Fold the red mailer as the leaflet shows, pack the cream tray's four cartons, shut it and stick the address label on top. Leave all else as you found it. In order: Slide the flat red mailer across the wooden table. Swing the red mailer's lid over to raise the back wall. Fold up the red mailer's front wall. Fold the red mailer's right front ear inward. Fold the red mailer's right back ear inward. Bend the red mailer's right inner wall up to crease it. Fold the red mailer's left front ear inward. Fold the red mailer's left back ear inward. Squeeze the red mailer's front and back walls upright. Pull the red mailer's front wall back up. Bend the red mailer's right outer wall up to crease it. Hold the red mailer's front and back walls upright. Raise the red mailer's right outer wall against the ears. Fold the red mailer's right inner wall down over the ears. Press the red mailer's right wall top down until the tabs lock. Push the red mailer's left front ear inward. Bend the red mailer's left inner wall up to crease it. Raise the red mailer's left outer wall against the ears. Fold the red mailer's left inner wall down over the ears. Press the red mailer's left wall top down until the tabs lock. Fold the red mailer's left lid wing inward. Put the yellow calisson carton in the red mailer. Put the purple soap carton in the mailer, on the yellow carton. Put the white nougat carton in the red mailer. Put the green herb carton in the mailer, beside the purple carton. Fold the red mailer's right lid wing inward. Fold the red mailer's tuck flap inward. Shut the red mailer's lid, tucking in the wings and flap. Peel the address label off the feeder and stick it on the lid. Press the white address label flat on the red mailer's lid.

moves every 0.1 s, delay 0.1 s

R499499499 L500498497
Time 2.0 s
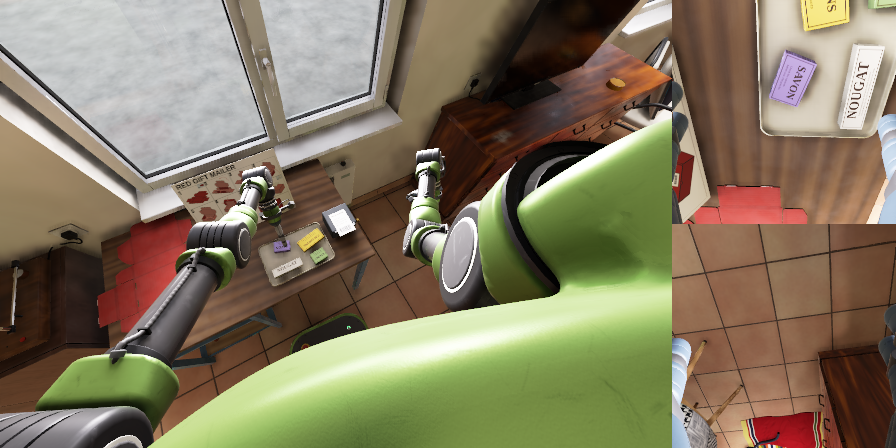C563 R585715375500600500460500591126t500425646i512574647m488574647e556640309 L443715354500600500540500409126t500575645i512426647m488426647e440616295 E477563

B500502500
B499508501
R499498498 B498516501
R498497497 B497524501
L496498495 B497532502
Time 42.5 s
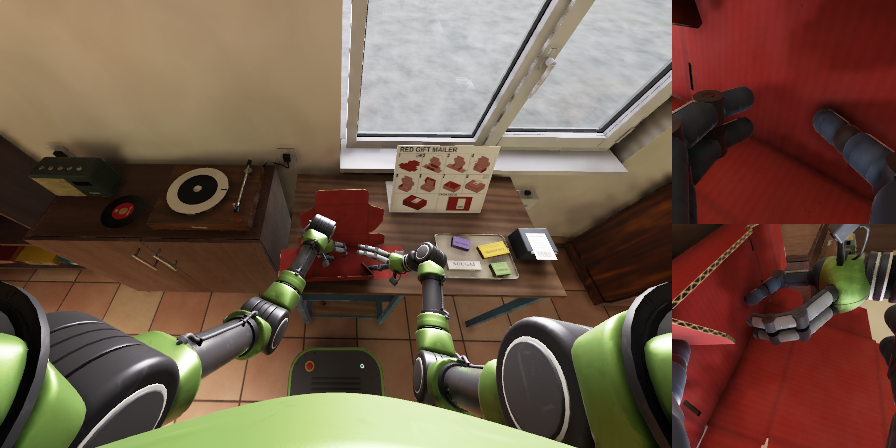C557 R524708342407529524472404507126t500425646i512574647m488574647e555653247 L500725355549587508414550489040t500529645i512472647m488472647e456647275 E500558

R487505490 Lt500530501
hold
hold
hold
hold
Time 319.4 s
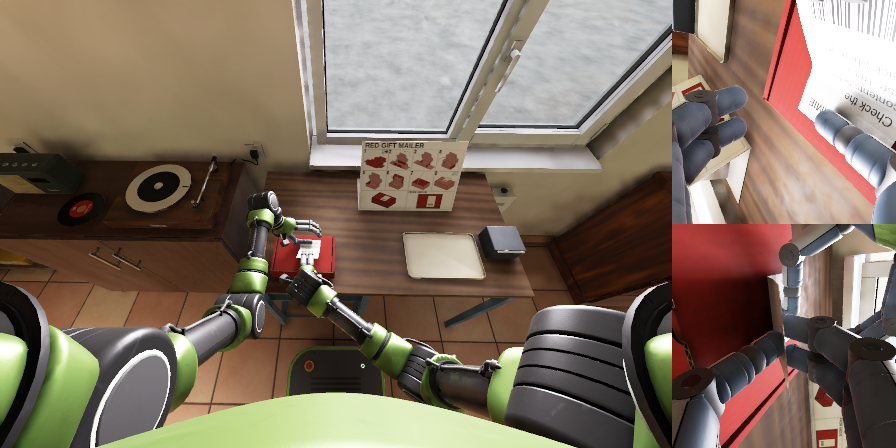C557 R474697339492548587501412548000t500493644i512505646m488505646e549652249 L477699361582557498443581484046t500530644i512467647m488467646e444646279 E500558

hold
Lt500509502
Lt500510502
Lt500511502
R500500498 L502502496
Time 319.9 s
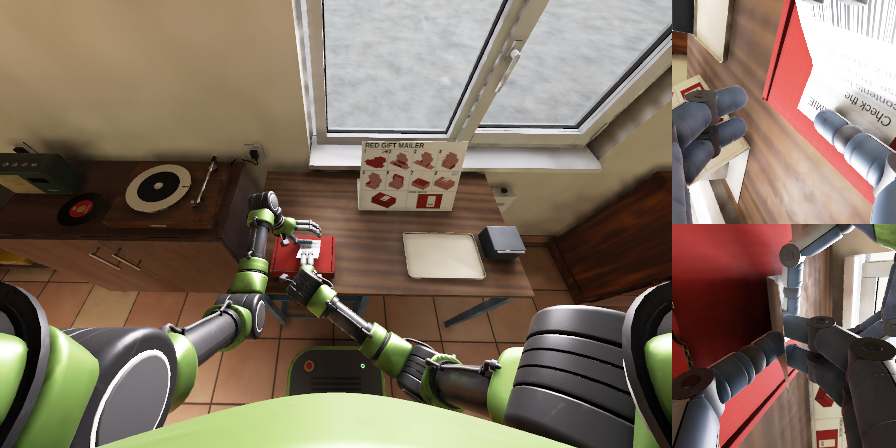C557 R474697340492548587501412548000t500493644i512505646m488505646e549652249 L477699361582558498443580484046t500530645i512467647m488467646e444646279 E500558

R500501498 L501502492t500512501
R500502498t500515493i500486493m500482490 L501503488t500512501
R500503498 L501503485t500513501
R500504498 L501503485t500514501
R500504499 L500503485
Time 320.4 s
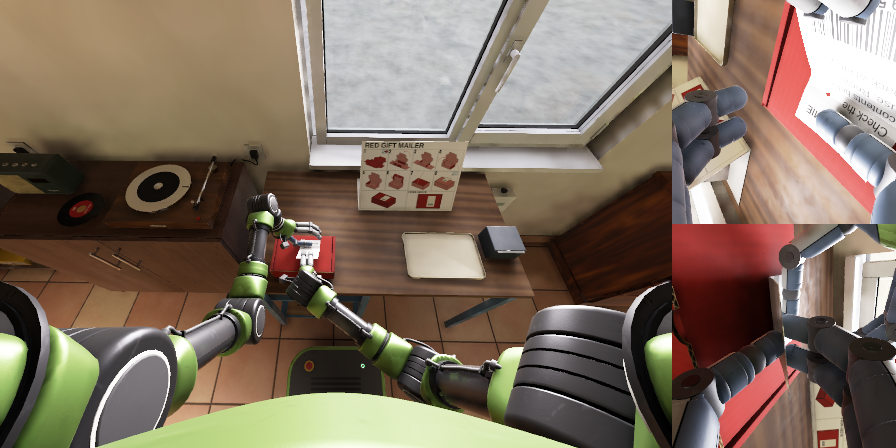C557 R474698339492548587501412548000t500493644i512505646m488504646e549652249 L477698358582558498443581485047t500531645i512467647m488467646e444647276 E500558

R501504499 L500504485t500514501
R501504500 L500504486t500514501
L500506486t500515501
L500507488
L500507489
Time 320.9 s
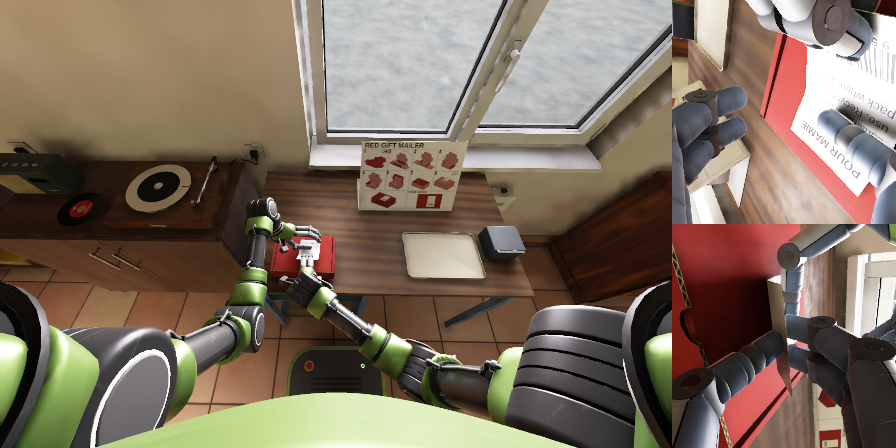C557 R474699338492548587501413548000t500493644i512506646m488504646e549652248 L477699355582558499443581486047t500531645i512467647m488467646e444648271 E500558

R500499500500501501500 Lt500517501
L501506492
Lt500519501
R500499501500500500500
Lt500520501
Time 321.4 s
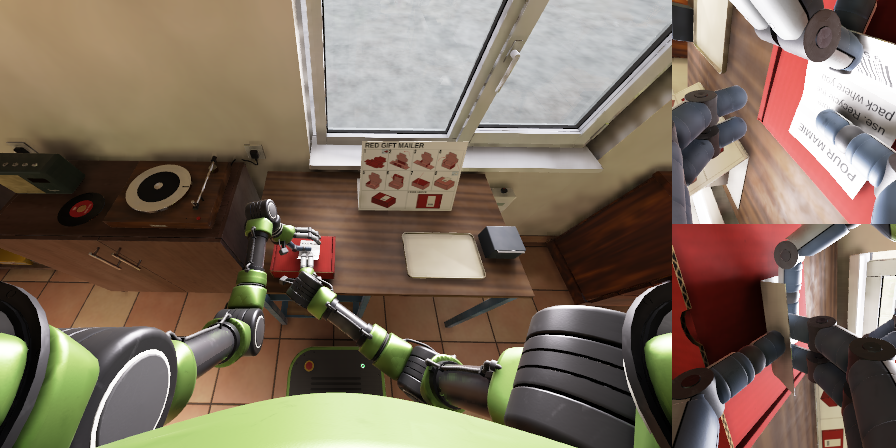C557 R474699338492549587502413549000t500493644i512506646m488504646e549652249 L477699354582558499443581485047t500531645i512467647m488467646e444649271 E500558

Lt500521501
Rt500512495i500488494m500486493
Rt500504498i500496498m500495498 Lt500522500
Rt500499500i500501500m500501500 Lt500523500
Rt500498500i500502500m500502500
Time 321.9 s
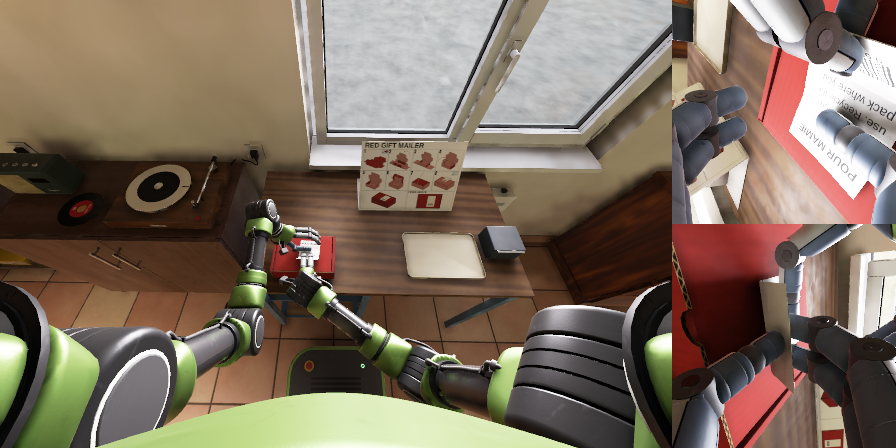C557 R474699339492549587502413549000t500492644i512508647m488506647e549652249 L477699354582558498443581485047t500532645i512467647m488467646e444649271 E500558

Rt500497500i500503500m500503500 Lt500524501
Rt500496500i500504500m500504500
Rt500487501i500512500m500513500
Rt500485501 Lt500524500
Rt500485501i500508500 Lt500525500
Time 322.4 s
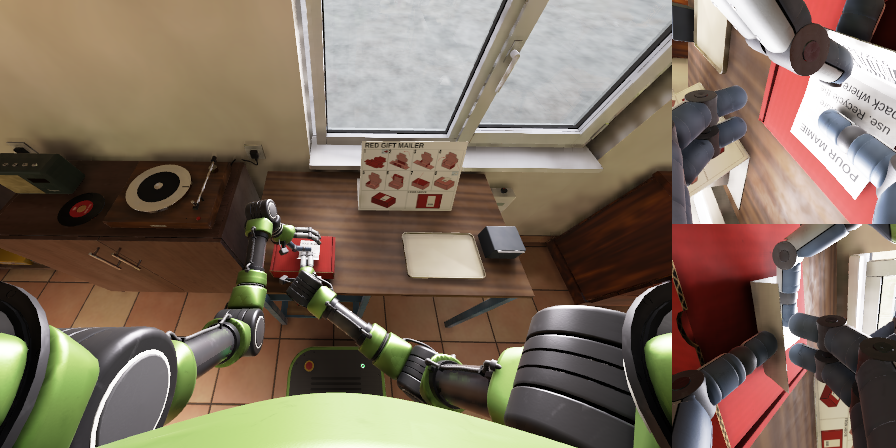C557 R474699339492548587502413549016t500483644i512516647m488515646e549652249 L477699354582558499443581486048t500532645i512467647m488467646e444649271 E500558

Rt500488501
Rt500490501 Lt500525500
R501500498t500492501 Lt500525500
R501499495 Lt500526500
R502499492t500496501
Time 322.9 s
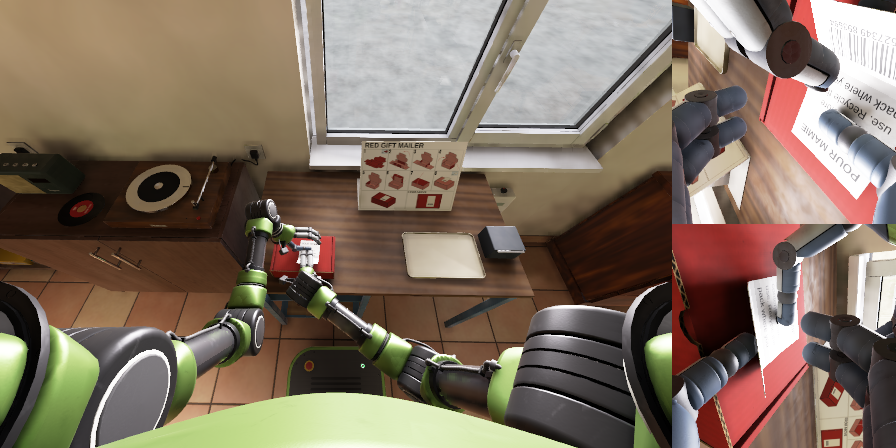C557 R474699338492549587502413549031t500471645i512520647m488520647e549652249 L477698354582558499443581486049t500533645i512467647m488467646e444649271 E500558

R502498490499499500500t500500501
R501497486t500503501 Lt500527500
R501495481t500505500
R500494476t500507499
R500494475t500508498 Lt500528500
